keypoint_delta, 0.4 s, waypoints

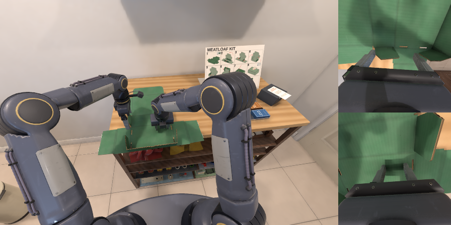R -38 608 450, -3 98 18, 99 0 15, 50. L -217 550 465, 1 100 -7, 14 -7 -99, 109. Base. Head -8 47. Camera 624, 0 73 68, 100 0 0

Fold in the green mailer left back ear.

R500512501497500499507499499 L505485466500498501502502491 B500500500
